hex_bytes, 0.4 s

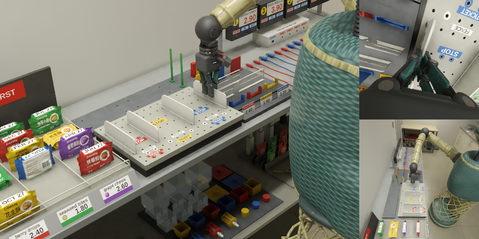R 64 934 1704, 1 100 0, -75 1 -66, 3. Camera 975, -2 52 85, 100 4 0

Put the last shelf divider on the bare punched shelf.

7FD7FD807800800800D63
